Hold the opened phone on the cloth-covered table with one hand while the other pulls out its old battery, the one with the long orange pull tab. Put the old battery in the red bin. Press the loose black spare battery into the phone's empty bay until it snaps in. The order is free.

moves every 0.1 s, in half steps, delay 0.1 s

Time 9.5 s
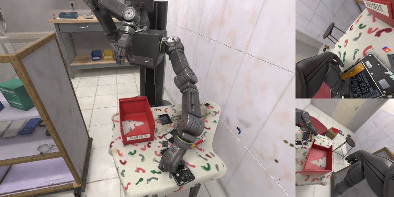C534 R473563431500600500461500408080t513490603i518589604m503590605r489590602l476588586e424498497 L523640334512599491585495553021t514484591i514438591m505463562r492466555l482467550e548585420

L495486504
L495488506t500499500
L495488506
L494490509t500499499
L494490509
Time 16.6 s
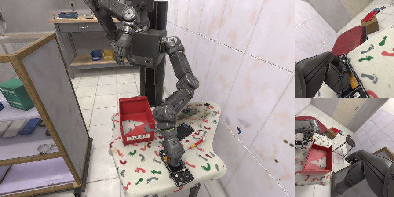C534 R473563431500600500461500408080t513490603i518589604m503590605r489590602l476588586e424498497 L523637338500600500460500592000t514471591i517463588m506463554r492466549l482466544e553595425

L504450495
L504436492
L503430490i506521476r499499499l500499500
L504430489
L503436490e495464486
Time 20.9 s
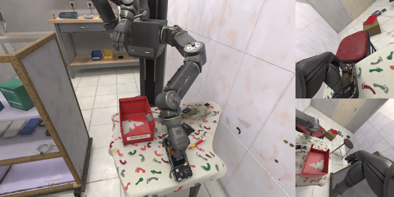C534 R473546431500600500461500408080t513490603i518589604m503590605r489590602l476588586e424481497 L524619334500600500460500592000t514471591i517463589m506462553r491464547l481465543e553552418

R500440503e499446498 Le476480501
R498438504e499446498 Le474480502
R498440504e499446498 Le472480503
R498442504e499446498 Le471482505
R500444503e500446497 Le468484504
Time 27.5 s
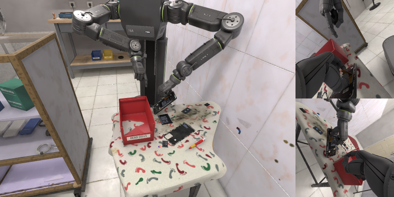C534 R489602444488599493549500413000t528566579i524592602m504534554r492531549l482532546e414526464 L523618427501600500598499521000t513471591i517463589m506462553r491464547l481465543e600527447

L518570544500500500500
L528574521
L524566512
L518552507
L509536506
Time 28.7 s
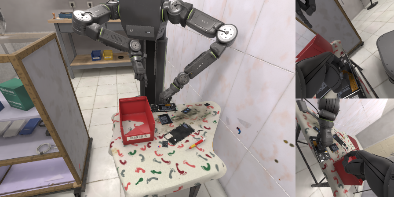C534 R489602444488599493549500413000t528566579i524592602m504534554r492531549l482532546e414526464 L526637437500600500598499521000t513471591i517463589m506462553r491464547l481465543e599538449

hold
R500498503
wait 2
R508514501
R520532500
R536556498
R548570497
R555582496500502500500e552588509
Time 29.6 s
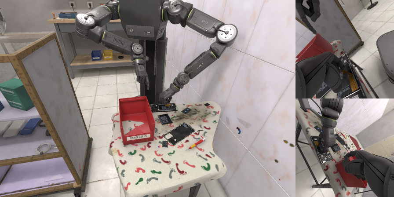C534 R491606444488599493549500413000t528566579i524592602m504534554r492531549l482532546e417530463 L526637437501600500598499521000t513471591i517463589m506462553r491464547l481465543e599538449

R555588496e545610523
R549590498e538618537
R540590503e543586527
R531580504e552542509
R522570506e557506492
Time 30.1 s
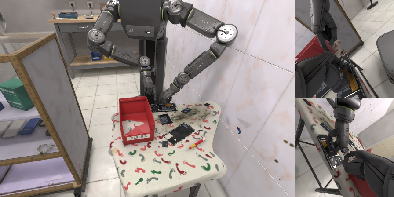C534 R502626443487599494548501412000t528566579i524592602m504534554r492531549l482532546e427549467 L526637437501600500598499521000t513471591i517463589m506462553r491464547l481465543e599538449

R516554505e552494489
R510540503e540492490
R504522502e524494495
hold
hold
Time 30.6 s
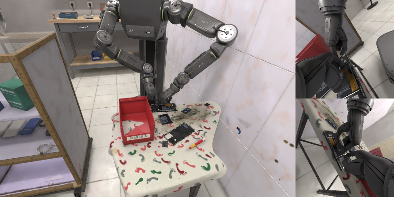C534 R505636444488599493548500412000t528566579i524592602m504534554r492531549l482532546e436550466 L526637437500600500598499521000t513471591i517463588m506462553r491464547l481465543e599538449

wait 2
R500502500
R500504500e506498498
R501508502e509498498
R500508503e510496497
R500508503e509496498
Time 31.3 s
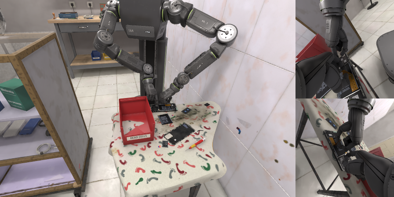C534 R505636443488599493548500412000t528566579i524592602m504534554r492531549l482532546e437549465 L526637437500600500598499521000t513471591i517463588m506462553r491464547l481465543e599538449

R498508501e509496498
R498508501e509498498
R498508501e509498498
R498498501e500500500 L500498503
hold
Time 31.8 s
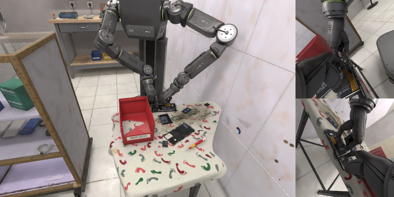C534 R505638444488599493548499412000t528566579i524593601m504534554r492531549l482532546e439549465 L526637437500600500598499521000t513471591i517463588m506462553r491464547l481465543e598538449

Ri500499501
Lt505474479i507521472
hold
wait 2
R500506503
R500508503
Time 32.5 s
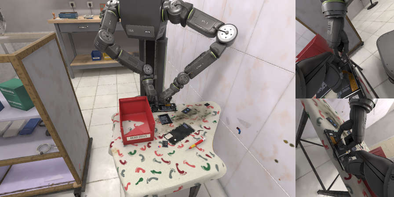C534 R505638443488599493548500412000t528566579i524592602m504534554r492531549l482532546e438549465 L526637437500600500598500521000t513471591i517463589m506462553r491464547l481465543e599538449

R500512503
R498512501 L498498501
Ri501499500
R497510500
Ri501497501
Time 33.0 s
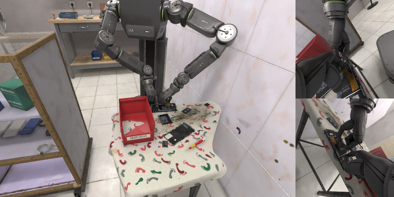C534 R506639444489599492548498412000t528566579i523595601m504534554r492531549l482532546e438550466 L526637437500600500598500521000t513471591i517463589m506462553r491464547l481465543e598538449

Ri501495502
R498508501
Ri501494502
Ri501493503
hold
R500508500e521486492 L498496501
R500510500i501491503e521484492 L498494501
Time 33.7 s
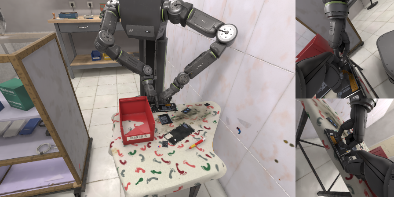C534 R506639444489599492548498412000t528566579i524597600m504534554r492531549l482532546e438550466 L526637437501600500598499521000t513471591i517463589m506462553r491464547l481465543e598538449

R499512498i501490504e522488493 L498490501
Ri501490503 L498486501
L498484501
Ri501489504 L500484500
L501488502
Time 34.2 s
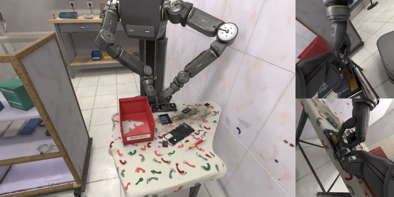C534 R506639443490599491548497412000t528566579i524596600m504534554r492531549l482532546e440548465 L526635437500600500598500521000t513471591i517463589m506462553r491464547l481465543e599537449

R498512501
Ri501487504
Ri500486504
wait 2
R497514502
Ri501486505
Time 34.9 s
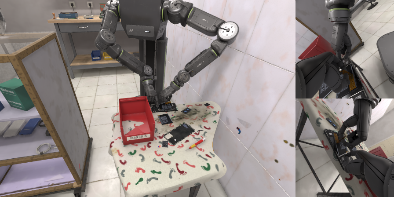C534 R506639443490599491547497412000t528566579i524595600m504534554r492531549l482532546e440548465 L526634437500600500598500521000t513471591i517463589m506462553r491464547l481465543e599536449

R497512502 L499502498
hold
Ri500483505
Ri500482505
Ri500481506
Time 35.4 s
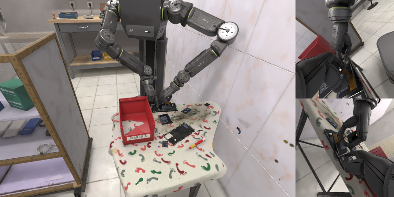C534 R506639443490599491547497412000t528566579i525596601m504534554r492531549l482532546e440548465 L526634437500600500598500521000t513471591i517463589m506462553r491464547l481465543e599536449

Ri500481505
Ri499480505
hold
Ri499479505 L501494502
L501490502
Ri499478505 L503482500
L504478502
L507472502
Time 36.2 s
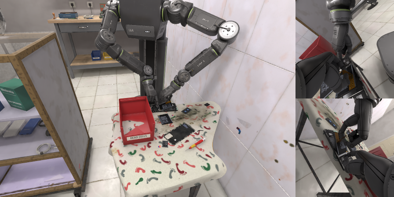C534 R506639443490599491547497412000t528566579i524595601m504534554r492531549l482532546e440548465 L526632437500600500598500521000t513471591i517463589m506462553r491464547l481465543e600535449

Ri499477505 L507468502
L504474502
Ri499476505 L501484502
hold
Ri499475505
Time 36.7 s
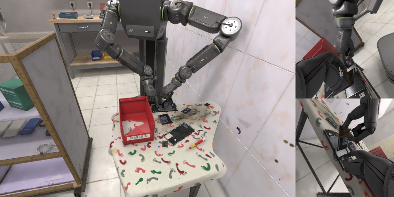C534 R506639443490599491547497412000t528566579i524594601m504534554r492531549l482532546e440548465 L527628437501600500598499521000t513471591i517463589m506462553r491464547l481465543e602531450

hold
hold
R497494502i498474505e499498498 L500486487
R497470502e480492497 L500472470
R494440505i498474505e462486496 L499452446
R488412507i499489501e445480497 L499440428e498458487
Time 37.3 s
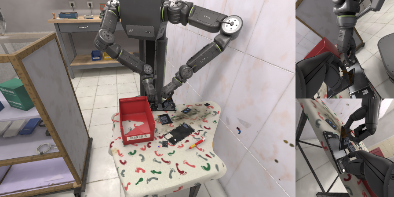C534 R506636443489599492548498412000t528566579i523574606m504534554r492531549l482532546e439548465 L528625434500600500598500521000t513471591i517463589m506462553r491464547l481465543e602530449

R482392509i501514498e428484504 L499428416e502462493
R473386511i501520496e421492512 L498422411
R467384510i501516496e424480509 L493418408
R462384506502502499500i500509497 L483418408500502497500
R460386503i500504499 L467422410501502492500
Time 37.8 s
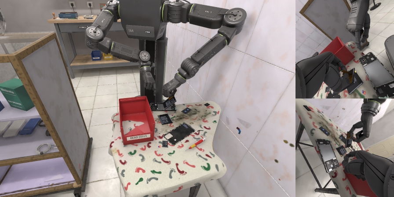C534 R501615445488599493548500412000t528565580i524589603m504534554r492531549l482532546e425545466 L527611416501600500598499521000t513471591i517463589m506462553r491464547l481465543e602523448

R456388501502504496500 L449428413503502488500
R453388498504504495500 L433436418504502485500
R451388495505506494500 L419442423502504483500
R450388493506506495500e443410508 L405456431501504484500
R450390493506506495500e446394511 L395470441t505474480i507521471
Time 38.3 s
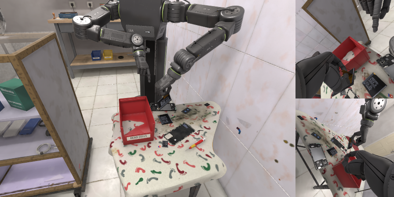C534 R492592444491600496545500411000t528565580i524592602m504534554r492531549l482532546e413532466 L516597399510599503598490518000t513471591i517463589m506462553r491464547l481465543e593520437

R450390493504506495500e452378516 L387486453500500493500e431498452
R450390493504506495500e454374525 L381500462e390502438
R452390493504506495500e454388535 L381516469499500498500e383510445
R452394493506506495500 L385532471e385516454
R455404494506506495500 L412562479e401538469
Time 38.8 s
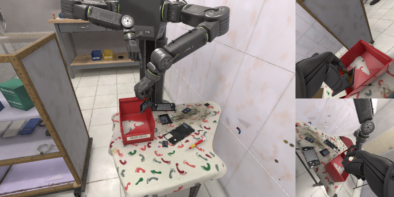C534 R482570442495600499542502409000t528565580i524592602m504534554r492531549l482532546e402509469 L493596389514599503597485518000t513471591i517463588m506462553r491464547l481465543e572519423

R461414495505506496500 L440590487e422554483
R469430496502504496500 L472612496e440568493
R478446497 L490622500e455574504
R487466500502502499500 L500618503e462576509
R493484500 L502612503e464574512
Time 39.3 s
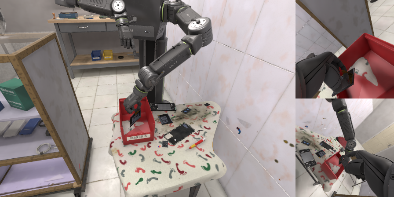C534 R475555441498600502539503408000t528565580i524592602m504534554r492531549l482532546e394497477 L483615387514599503597485517000t513471591i517463588m506462553r491464547l481465543e556529420

L502596503e468566514
R498498501500500500500 L502582503e471560515
L502564503e475548514
L502548503
L502528503
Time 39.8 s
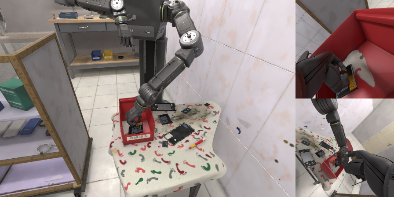C534 R475553441498600503538503408000t528565580i524592602m504534554r492531549l482532546e394496479 L483633387514599503597486518000t513471591i517463588m506462553r491464547l481465543e549542422

hold
hold
hold
hold
hold
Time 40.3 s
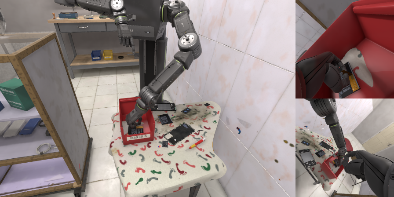C534 R475553441498600503538503408000t528565580i524592602m504534554r492531549l482532546e394496479 L483636387514599503597486518000t513471591i517463588m506462553r491464547l481465543e548545423

hold
L498496501
hold
hold
hold
Lt504479487i505518479
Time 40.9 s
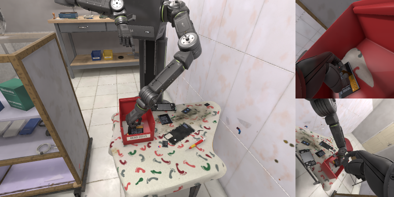C534 R475553441498600503538503408000t528565580i524592602m504534554r492531549l482532546e394496479 L483636387514599502597486518000t513471591i517463588m506462553r491464547l481465543e548545423

Lt501492496i502508494
Lt500501500i500499500
Li500499501
Lt500502500i500498501
Li499498501
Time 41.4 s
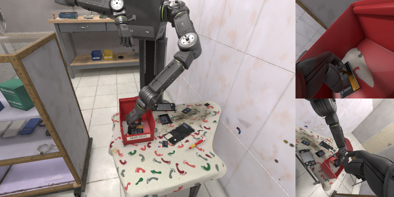C534 R475553441498600503538503408000t528565580i524592602m504534554r492531549l482532546e394496479 L483636387514599502597486518000t513473591i517462589m506462553r491464547l481465543e548545423

Lt501505499i499493501m500500501r500501501l500501501
Lt501507499i498486501m500501505r500500503l500500502
Lt501503499m500500504r500501504l500501503
Lt501499500i499492501m500502504l501502505
Lt500496500m500500505r500502504
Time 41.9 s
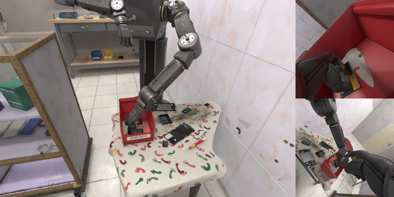C534 R475553441498600503538503408000t528565580i524592602m504534554r492531549l482532546e394496479 L483636387514599502597486518010t514479590i515448591m506463557r491465551l481465545e548545423

Lt500497500r500501504l500500502
Lm500499503r500501503l500500501
Ll500500501
Lr500500501
hold
Ll501500501
L500488503m500500501
L500468503
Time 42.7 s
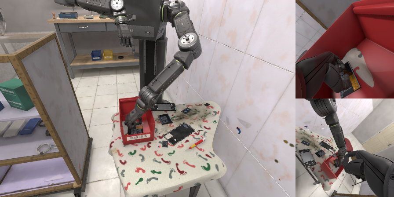C534 R475553441498600503538503408000t528565580i524592602m504534554r492531549l482532546e394496479 L483636387514599502597486518008t514475590i515447591m506463562r491466555l482467550e548545423

L501440502
L501412502
L502390503e534426482
L504374505500502500500e539418485
L518372514501510502500e554422495
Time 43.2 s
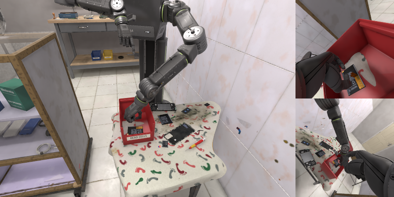C534 R475553441498600503538503408000t528565580i524592602m504534554r492531549l482532546e394496479 L483623387514599502597486518007t514475590i515447591m506463563r491466556l482467550e553536421

L536382525500522503500
L558400537498534504500t500506500i499494500
L569422545498544507500t499511500i498488500
L575438549498548507500t499515501i498484501
L573450550498550507500t498517508i498483508
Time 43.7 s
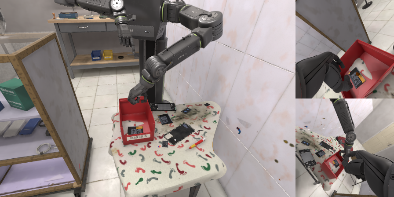C534 R475553441498600503538503408000t528565580i524592602m504534554r492531549l482532546e394496479 L491601391512599498599488503016t514480590i514441591m506463563r491466556l482467550e568523422

L566460551499550506500t499515512i499483513
L554470552499550506500t499517511i500486511
L545478553501550504500t500515505i501490504
L537484552500550503500i501494500e529496518
L534490552500550503500e520496513
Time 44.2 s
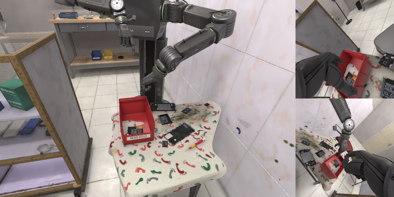C534 R475553441498600503538503408000t528565580i524592602m504534554r492531549l482532546e394496479 L503593401506600493595492469055t513506604i512414605m506463563r491466556l482467550e582522429

L531490551500550503500
L530492553502550503500
L529490551502550503500
L530492550502550503500
L529490548500550503500
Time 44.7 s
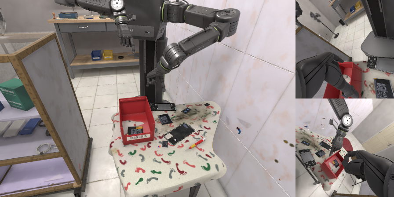C534 R475553441497600503538503408000t528565580i524592602m504534554r492531549l482532546e394496479 L510591411501600492578494438061t513511603i513411604m506463563r491466556l482467550e586521432

L529490548500550503500
L529490548500548503500
L529492548500548503500
L527492549500548503500
L529492548501548502500e505492504
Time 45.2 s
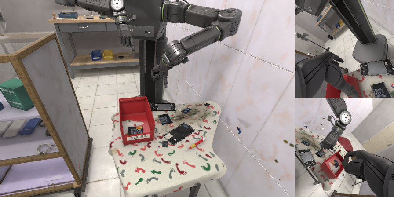C534 R475553441497600503538503408000t528565580i524592602m504534554r492531549l482532546e394496479 L516590420496600492555496417061t513511603i513411604m506463563r491466556l482467550e590521435

L529490548502548503500
L528490547502544503500
L525492544500540503500
L522492539500534503500
L517494532500530500500
